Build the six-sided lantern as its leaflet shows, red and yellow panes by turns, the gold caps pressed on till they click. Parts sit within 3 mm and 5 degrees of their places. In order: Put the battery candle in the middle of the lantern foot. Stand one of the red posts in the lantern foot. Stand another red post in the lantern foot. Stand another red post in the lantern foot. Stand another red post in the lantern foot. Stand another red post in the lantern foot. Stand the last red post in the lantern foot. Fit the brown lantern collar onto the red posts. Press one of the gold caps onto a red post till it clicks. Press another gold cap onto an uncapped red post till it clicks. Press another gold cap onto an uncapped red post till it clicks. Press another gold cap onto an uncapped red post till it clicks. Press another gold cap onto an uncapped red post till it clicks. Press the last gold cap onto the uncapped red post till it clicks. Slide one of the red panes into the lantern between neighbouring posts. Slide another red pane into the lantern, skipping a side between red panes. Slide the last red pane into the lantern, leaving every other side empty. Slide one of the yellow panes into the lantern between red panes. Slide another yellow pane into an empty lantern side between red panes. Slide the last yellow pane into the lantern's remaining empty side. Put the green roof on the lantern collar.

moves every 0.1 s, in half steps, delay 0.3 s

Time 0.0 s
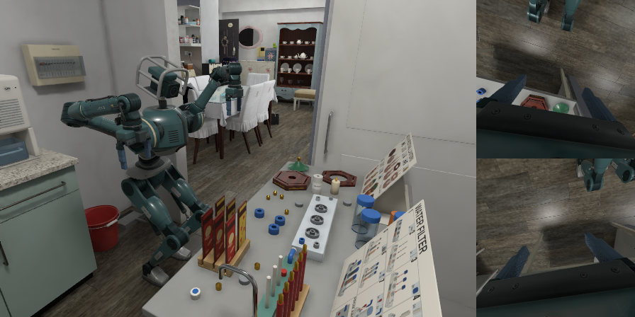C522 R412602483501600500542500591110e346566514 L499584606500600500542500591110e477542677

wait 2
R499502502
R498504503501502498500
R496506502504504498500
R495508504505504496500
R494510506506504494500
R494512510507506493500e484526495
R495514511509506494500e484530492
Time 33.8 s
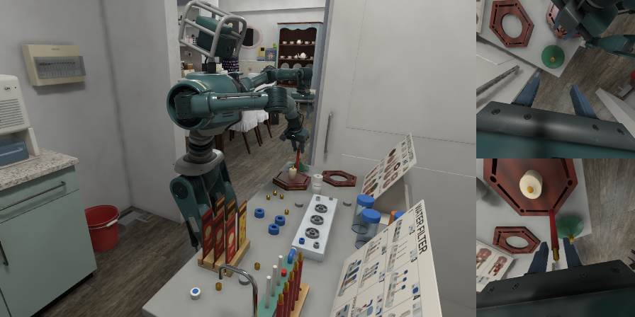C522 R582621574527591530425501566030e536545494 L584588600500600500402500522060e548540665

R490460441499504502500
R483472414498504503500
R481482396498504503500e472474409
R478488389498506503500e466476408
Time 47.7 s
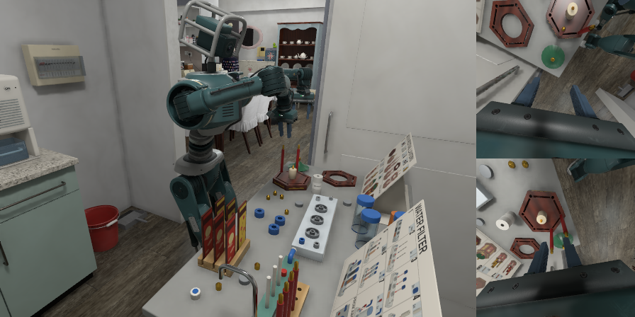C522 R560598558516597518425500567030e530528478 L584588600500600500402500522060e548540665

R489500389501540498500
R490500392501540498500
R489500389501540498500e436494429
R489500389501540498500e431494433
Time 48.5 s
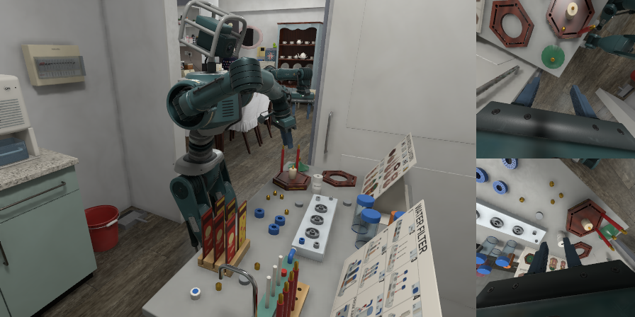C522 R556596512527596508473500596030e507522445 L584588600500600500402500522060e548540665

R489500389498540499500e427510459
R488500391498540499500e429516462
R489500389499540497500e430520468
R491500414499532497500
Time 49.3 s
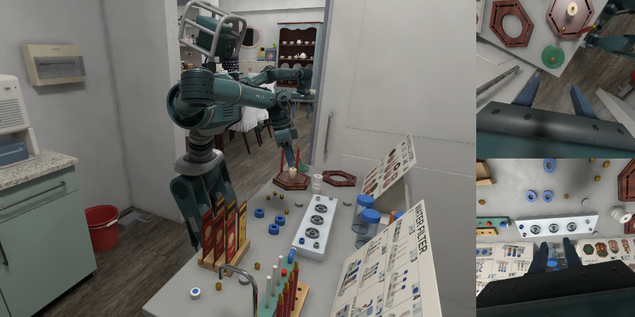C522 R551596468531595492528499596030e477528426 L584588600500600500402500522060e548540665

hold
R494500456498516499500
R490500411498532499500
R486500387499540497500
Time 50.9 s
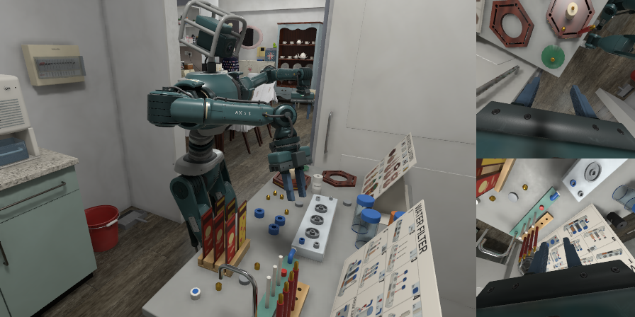C522 R543596405519593468587499550030e458540421 L584588600500600500402500522060e548540665

R486530399496538500500e533516500
R489542420496534500500e537510502
R493550444497528498500
R498550470497518498500
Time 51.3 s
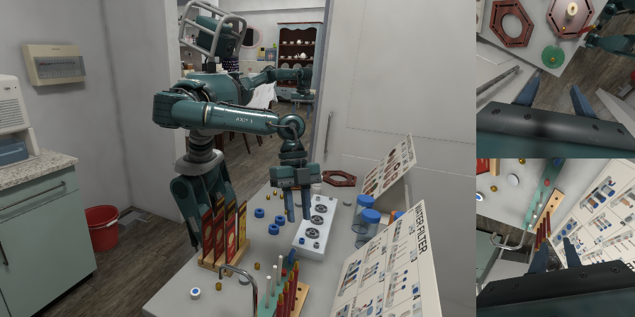C522 R540598383509592463597500523030e462541421 L584588600500600500402500522060e548540665

R498546489498510499500
R501530498
R500516500
hold
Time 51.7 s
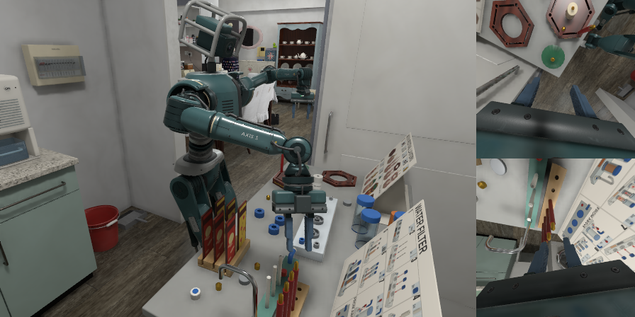C522 R538608370502592460600499503030e469544421 L584588600500600500402500522060e548540665

hold
hold
hold
hold
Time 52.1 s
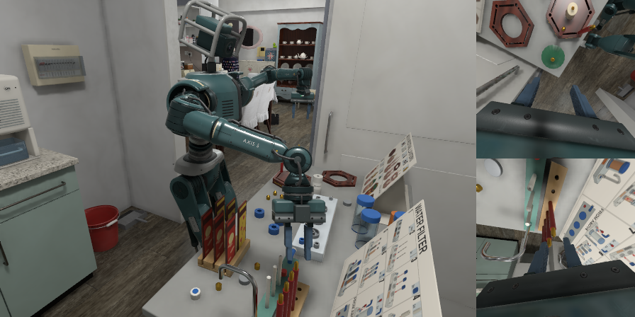C522 R538612370501591459600499501030e470545421 L584588600500600500402500522060e548540665

R500522500
R500546500
R498564499
R500564500
R500550500
R502530501
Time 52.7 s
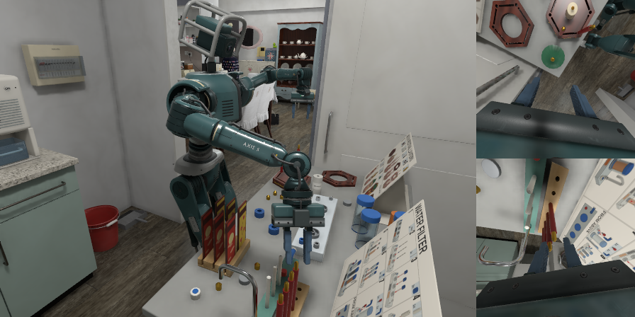C522 R538616370501591459600499501030e471547421 L584588600500600500402500522060e548540665

hold
R500502500
hold
R498500499500502500470
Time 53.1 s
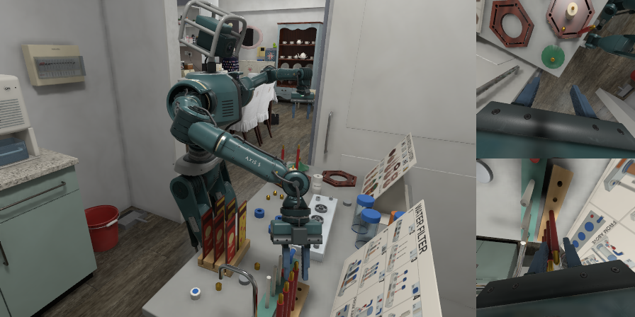C522 R538627370501591459600499501030e473551421 L584588600500600500402500522060e548540665

hold
hold
hold
hold
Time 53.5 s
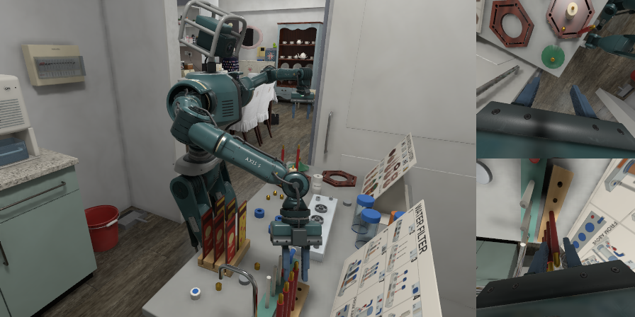C522 R538627369501591459600499501030e473551421 L584588600500600500402500522060e548540665

hold
hold
hold
hold
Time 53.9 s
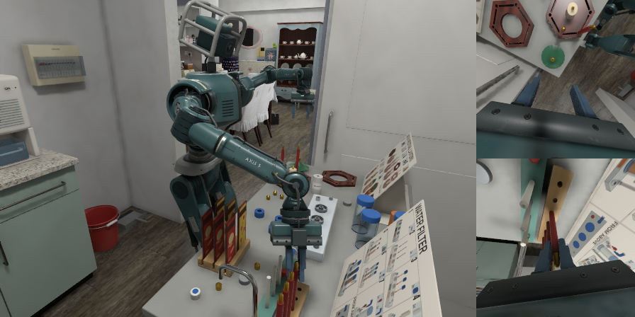C522 R538627369501591459600499500014e473551421 L584588600500600500402500522060e548540665

hold
R500480500e500486500
R501460503500498500500
R506448513500492500500
R509452527500486500500
R518456554500478500500
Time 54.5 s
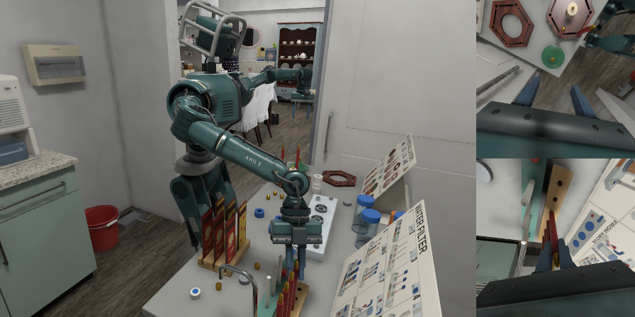C522 R538625369501591459600499501013e473550421 L584588600500600500402500522060e548540665

R525462580500472500500
R531472597499468502500e484486499
R533480606502466501500e490484501
R535486610502464501500e499486502
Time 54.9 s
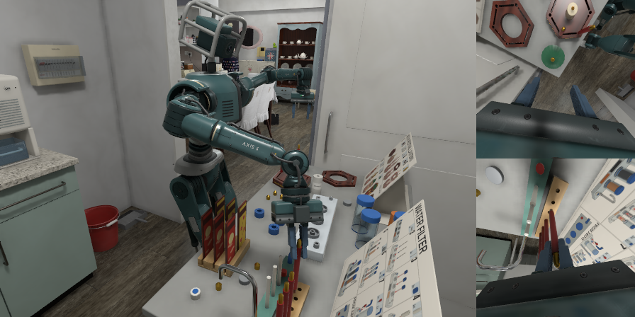C522 R540615378506591459599499513013e468546421 L584588600500600500402500522060e548540665

R535488610502464501500e506492502
R533490608500466500500e517488503
R534494611500466500500
R535494610502466501500
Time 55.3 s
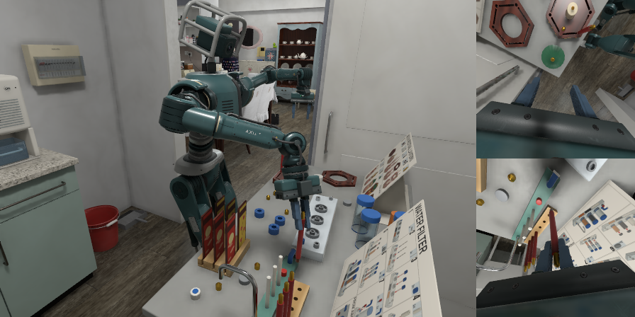C522 R547611399516591462593500537013e466543421 L584588600500600500402500522060e548540665

R535494610502466501500
R533492608501466498500
R533494613501464498500e546486513
R533492613502464501500e551480516
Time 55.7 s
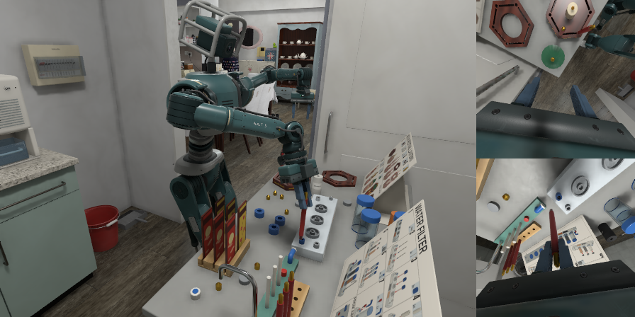C522 R555609422524591466581500558013e470541421 L584588600500600500402500522060e548540665

R532492610502464501500e555480521
R534492611500464500500
R532492610500466500500
R531494612500466500500
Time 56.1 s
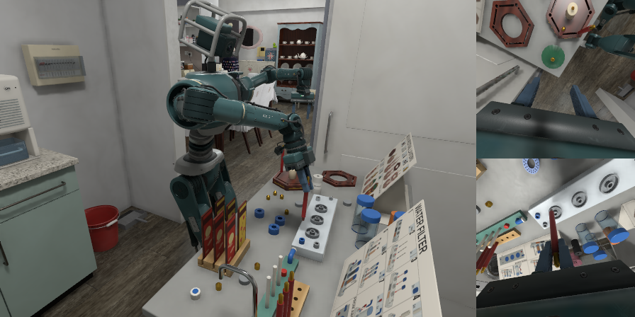C522 R562607445532591474564500577013e480538424 L584588600500600500402500522060e548540665

R532494610503466499500e563488535
R534492611501464498500e564486541
R532490610501466498500e564490545
R531492612500466500500e564494548
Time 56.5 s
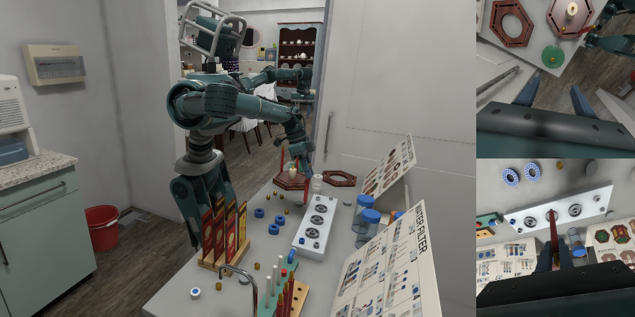C522 R568606468537591482543500590013e492536429 L584588600500600500402500522060e548540665

R531494612500466500500e562496551
R531494612500464500500e561496557
R529492611502464501500
R531490612503464499500
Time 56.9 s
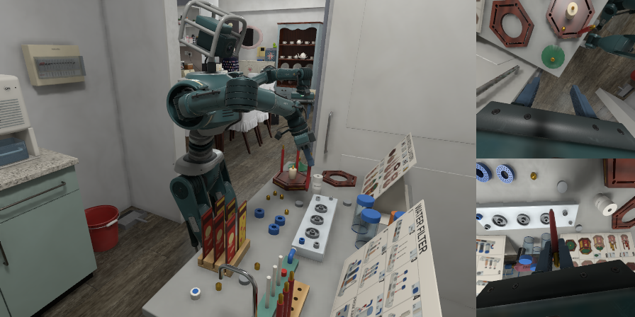C522 R575604491541591492519500598013e506533439 L584588600500600500402500522060e548540665

R529494611501466498500
R529496611500466500500e550506571
R529496611500466500500e546506574
R529500611501466498500e544514577
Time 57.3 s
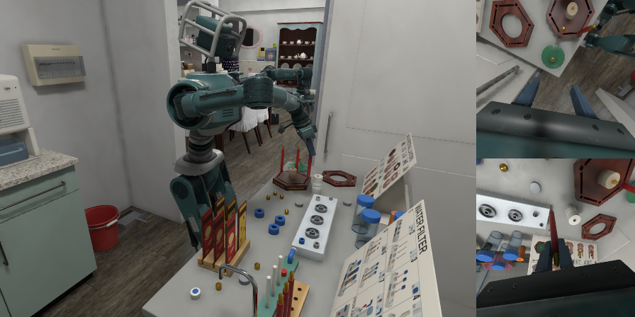C522 R582603515541591503494500600013e518534451 L584588600500600500402500522060e548540665

R529508611501464498500e539522577
R528522603501466498500
R524534593500468500500
R517546570500472500500
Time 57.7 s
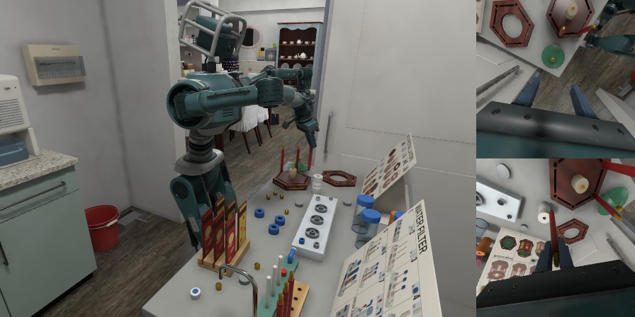C522 R588602538539591512470500595013e528536466 L584588600500600500402500522060e548540665

R512556548501476498500
R507554523501484498500
R500544507
R500528500e501510503
